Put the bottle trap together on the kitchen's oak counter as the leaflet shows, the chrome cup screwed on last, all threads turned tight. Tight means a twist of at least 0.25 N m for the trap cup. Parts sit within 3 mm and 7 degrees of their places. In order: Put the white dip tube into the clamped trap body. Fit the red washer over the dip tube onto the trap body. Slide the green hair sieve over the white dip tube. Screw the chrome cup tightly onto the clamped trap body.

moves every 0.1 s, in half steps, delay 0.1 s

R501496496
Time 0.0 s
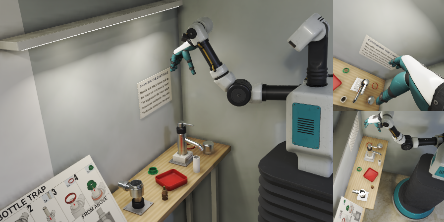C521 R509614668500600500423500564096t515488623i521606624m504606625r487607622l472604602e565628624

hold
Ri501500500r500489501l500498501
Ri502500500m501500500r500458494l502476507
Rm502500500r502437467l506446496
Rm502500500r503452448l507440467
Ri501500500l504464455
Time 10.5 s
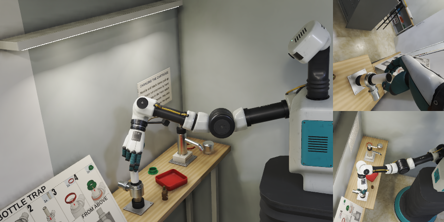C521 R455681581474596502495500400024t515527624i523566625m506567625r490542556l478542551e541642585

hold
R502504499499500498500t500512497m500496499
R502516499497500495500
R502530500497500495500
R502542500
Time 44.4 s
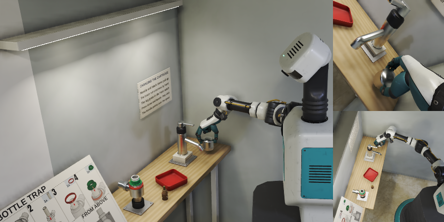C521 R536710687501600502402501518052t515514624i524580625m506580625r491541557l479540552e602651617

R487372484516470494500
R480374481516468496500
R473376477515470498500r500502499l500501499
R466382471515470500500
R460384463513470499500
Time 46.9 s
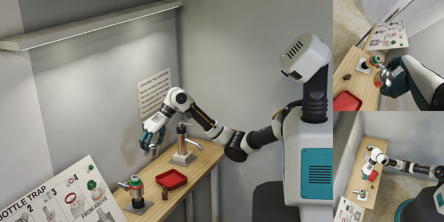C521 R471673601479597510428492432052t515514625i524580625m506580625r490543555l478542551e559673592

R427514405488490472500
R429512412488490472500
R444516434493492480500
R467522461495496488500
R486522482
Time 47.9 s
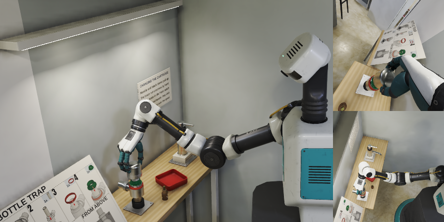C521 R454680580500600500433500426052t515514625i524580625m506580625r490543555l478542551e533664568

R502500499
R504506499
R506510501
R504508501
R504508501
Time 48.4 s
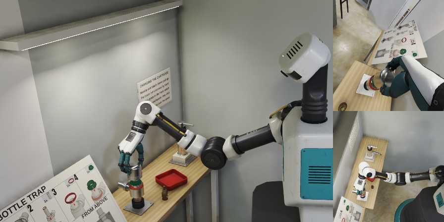C521 R455682581500600500432500426052t515514625i524580625m506580625r490543555l478542551e533665568

R502510499
R503510497
R503508497
R503508497
R502508499
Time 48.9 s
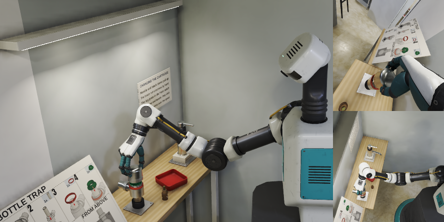C521 R455685581500600500433500426052t515514625i524580625m506580625r490543555l478542551e534666568

R500508498
R500508498
R501508496
R503510497
R503510497
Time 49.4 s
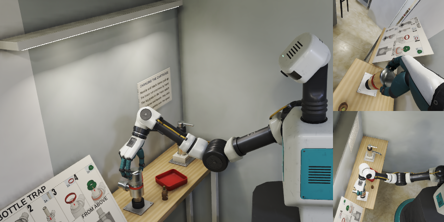C521 R455688581500600500432500426052t515514625i524580625m506580625r490543555l478542551e535667568

R502506499
hold
R500496498
hold
hold
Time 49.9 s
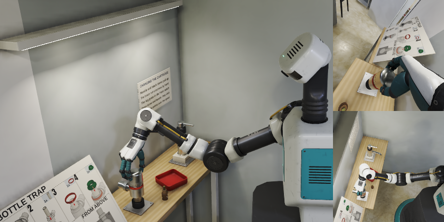C521 R455689581500600500433500426051t515514625i524580625m506580626r490543555l478542551e535668568

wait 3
R502496499500504502500
R503496497500516502500t502522496i498490499m501490498r500500501l501500501
R502496499500536500500t503532492i497484498m500485497
R503498497500562500500t503532491m500485496
R501498496502586500500t503532491i498483497m500483496
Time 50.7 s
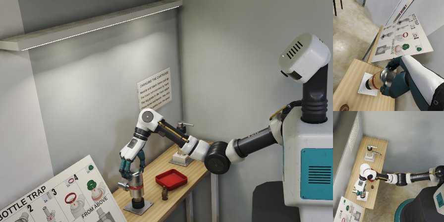C521 R455689581500600500425500433051t515515625i524580625m506580626r490543556l478542551e537671567

R501498496502604500500t503531492m500484496r500500499
R501496496500612500500t502529493i498484497
R501496496500616500500t502527494i498485498m500486497l500500499
R501498496500616500500t502525495i498487498m500487497
R503498497502616500500t502523496m500488498
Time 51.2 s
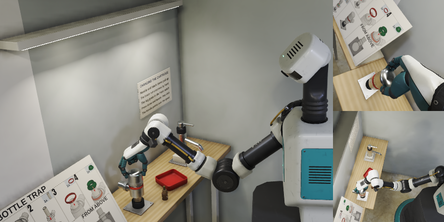C521 R455689581500600500400500499050t515515624i524580625m506580626r490543556l479542551e541681552

R503498497502616499500t502522496i498488499
R500496498502618499500m500489498
R501496496500616498500
R501498496500616498500t502523495m500488497
R501498496500614500500t502524495i498487498m500487497
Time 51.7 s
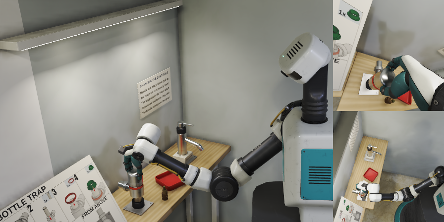C521 R455689581500600500449500586051t515515624i524580626m506580626r490543556l478542551e535677536

R502496499502610500500t502525495i498486498
R502498499500600500500t501520497i499489499m500490498
R502498499500578500500t500507500i500497500m500497500
R503496497500552500500t500499500i500501500m500501500
R503496497500512500500t500497500i500504500m500503500
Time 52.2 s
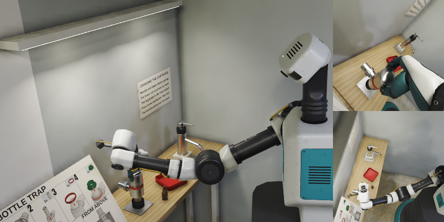C521 R455689581500600500525500597051t516514624i524580626m506580626r490543556l478542551e524659538

R503498497500476500500t500496500i499505500m500505500
R503498497500438500500t500495500i499505500r500498504l500498504
R502496499500412500500t500497500i500501500m500502500l500499503
R502496499500394500500t500499500r500498507l501498505
R502496499500386500500
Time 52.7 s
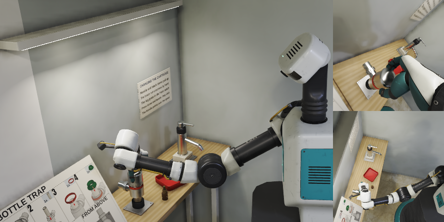C521 R455690581500600500506500600063t515508624i524586626m506586626r490541559l478540553e528666536

R502496499500380500500r500500504l500500502
R502496499502378500500m500499499r500500502l500500502
R502496500502378500500r500500502
R502496499502378500500r500500502l501499502
R502496499500378500500l500500502
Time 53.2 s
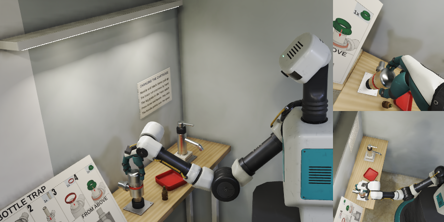C521 R455690581500600500421500562062t515508624i524585626m506585625r490540565l478539558e538680540

R500496498500378500500
R500496498500378500500l500500501
R500496498498378500500
R502496499498384500500
R502496499498394500500t500505500i500496500m500495500
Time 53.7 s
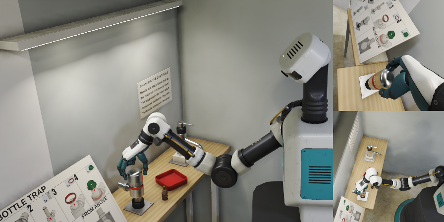C521 R455690581500600501406500467062t515508624i524585626m506584625r490540566l479539560e540678561

R502496499498416500500
R502494499498442500500t500505500i500496500
R502494499500482500500t500504500i499499500
R502496499500520500500t500515498i499494499m500494499r500500497l500501498
R503498497500560500500t501525495i499489498m500489497l501500497
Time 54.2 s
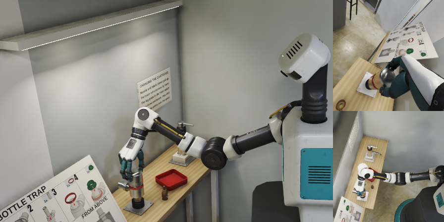C521 R455689581500600500441500420054t516512625i524581626m506581625r490540566l479539560e534666569

R503496497500588500500t502523496r500500497l501501497
R503496497500610500500t502520497i499489499m500488498r500500497l501501497
R501496496500618500500t502516498i499491500m500490499r500500497
R501496496500622500500t502512499i499493500m500492499r500500497l500500498
R503496497502624500500t501510499i499495499m500494499r500500497l500500498
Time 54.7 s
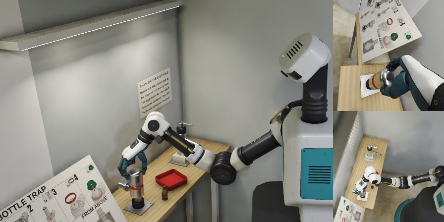C521 R455690581500600500403500476051t515514624i524580625m506580625r490540561l479540555e541679560

R503498497502622499500t501508499i499496499m500495499l500500498
R503498497502622499500t501507499r499501498l500501498
R501496496502624499500
R501496496502624499500t501508500m500494499r500501499
R501496496502624499500t501509500i499494500m500493499r500501499
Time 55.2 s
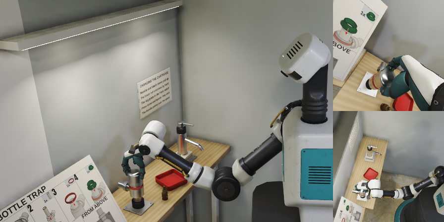C521 R455690581500600499427500569052t515513624i524581625m506580625r490541558l479541552e538680539

R501496496502622500500t502510499l500500499
R501496496502614500500r500501499
R501496496500606500500t501509499i500496500m500495499
R501496496500584500500t500503500i500498500m500498500
R503496497500560500500t500499500i500501500m500501500r500499500l500500501
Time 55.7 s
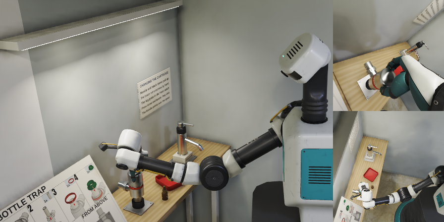C521 R455690581500600500514500599052t515513624i524581626m506580625r490542557l478541551e526664537

R503496497500520500500t500497500i500503500m500502500
R502496499500482500500t500496500i500504500m500504500
R502496499500444500500m500503500
R502496499500418500500i500501500r500500502l501500501
R503496497500398500500r500500504l501498503
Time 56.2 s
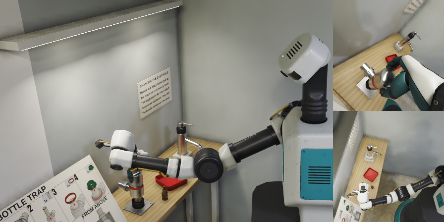C521 R455690581500600500524500597060t515510624i524585626m506584626r490541557l478541552e525661537

R502496499500386500500r500499503l500499503
R502496499502380500500r500499506
R504496499502378500500l500500502
R502496499502378500500r500500504
R502496499500378500500l500500502
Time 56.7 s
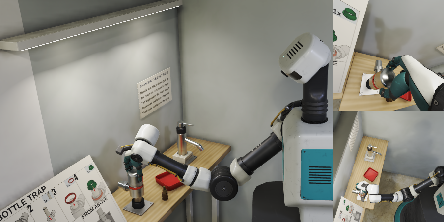C521 R455690581500600500438500578061t515509624i524585626m506585625r490540564l478540556e537678537

R500496500500378500500r500500501
R500496498500378500500l500500502
R502496499500378500500l501499502
R502496499500378500500
R502496499498382500500
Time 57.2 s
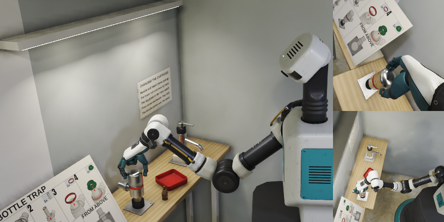C521 R455690581500600501400500491061t515509624i524585626m506585625r490540566l478539559e541680556

R502496499498390500500t500502500i500498500m500498500
R502494499498410500500t500505500i500496500m500495500
R502494499498436500500i500496500m500495500
R502494499498464500500t500502500i500499500m500499500
R502496499500484500500t501510499i499496499m500496499r500500499l500500499
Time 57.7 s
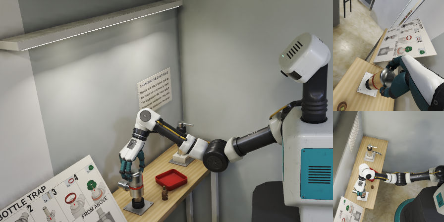C521 R455690581499600500438500421055t515512624i524582626m506581626r490540566l479539559e534667568

Rt501520497i499491499m500491498r500500497l500500497
Rt501523496i499489499m500489497l501500497
Rt500519497i499491499m500491498r500500497
Rt500517497i499491499m500490498r500500497l501501498
Rt500514498i499492499m500492498l500500498
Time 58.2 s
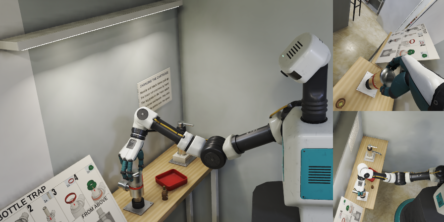C521 R455690581500600500444500417051t515514624i524580625m506580625r491540562l479539556e533665569

Rt500512499i499493500m501493499r500500497l500500498
R502496499t499511499i500494500m501494499l500500498
Rt499510499r500501497l500501498
Rt499510499i500495499l500501498
Rt500509499
Rm500495499r499501499l500501499
R502496499500504500500t500508499i499496500
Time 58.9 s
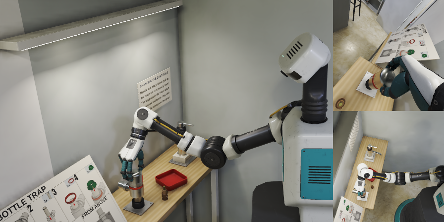C521 R455690581499600500444500417052t515513624i525580625m506581625r491541557l479540552e533665569

R502496499500520500500t500509499r499502499
R502496499500542500500i499495500m500494499
R502498499500572500500t500510499
R502498499500596500500
R502498499500612500500
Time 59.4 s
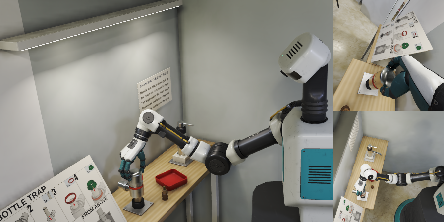C521 R455690581500600500420500440052t515514624i524581625m506581625r490543556l478541551e537671567

R501498496500618500500
R500498498500620500500
R500498498502622499500
R502498499502622499500
R502498499502624499500
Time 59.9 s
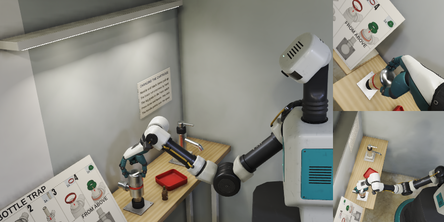C521 R455690581500600499405500532052t514514624i524580625m507581625r490543556l478541551e541682550

R502498499502622499500t501509499
R502496499502622499500
R502498499502622500500
R500498498502620500500
R500496498500614500500
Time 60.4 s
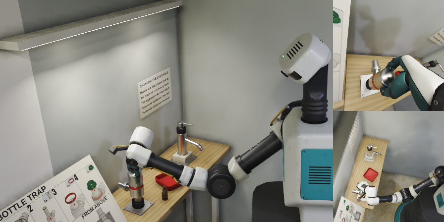C521 R455690581500600500475500597052t515513624i524580625m506580625r490543556l478541551e533674536

R500496498500600500500t501507500i499497500m500496500
R502496499500576500500t501502500i500499500m500499500
R502496499500548500500t501499500i500501500m500501500
R503496497500510500500t501497500i500504500m500503500
R503496497500474500500t501496500i500504500m500504500
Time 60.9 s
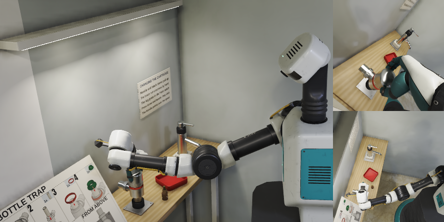C521 R455690581500600500538500592055t514511624i524581625m506582625r490543556l478541551e522657539

R503498497500436500500m500503500
R502496499500410500500t500499500r500499502l500499502
R502498499500392500500r500498506l500498505
R502496499500384500500i499501500r500500505
R504498499500380500500r500500503
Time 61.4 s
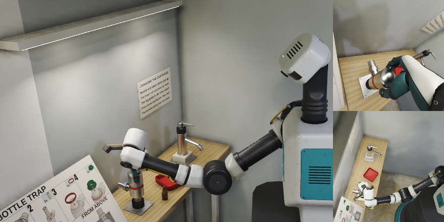C521 R455690581500600499477501597061t515509624i524584625m506585625r490541560l478540555e530670536

R502496499502378500500r500500502l501500502
R502496499502378500500r500500502
R500496498502378500500r500500502l501500502
R502496499500378500500r500500502
R502496499500378500500l500500502
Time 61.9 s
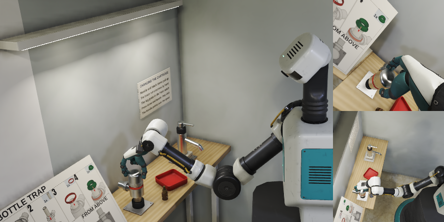C521 R455690581500600501406500534061t515509624i523585625m506585625r490541564l479539558e540682544

R502496499498376500500r500499501
R500496498498378500500r500499501
R502496500498384500500
R502494499498396500500t500506500i500495500m500495500
R502494499498420500500
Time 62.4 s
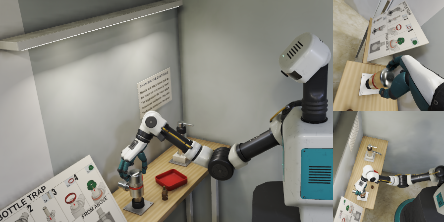C521 R455690581500600501420500440061t515509624i523585625m506585625r490540566l478539560e539675565

R503494497498448500500i500495500m500495500
R502496499500488500500t500505500i500499500m500498500
R502496499500524500500t500514499i500495500m500494499r500500498l501500498
R502498499500562500500t501523496i499490499m500490497r500500497
R502498499500590500500t501520497r500500497l501500497
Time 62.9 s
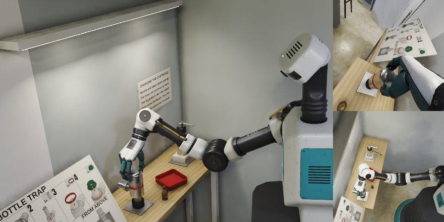C521 R455690581500600500432500427052t515514624i524581626m507581626r490540565l479539559e535668568

R503498497500610500500i499489499m500489498r500500497
R501496496500618500500t501515498i499491499m500491499r500500497l501500497
R501496496500620500500t501513498i499493499m500493499r500500497
R501498496502622500500t502511499i499494499r500500497l500500498
R500498498502622500500t502509499i499495500m499495499r500501497l500500498
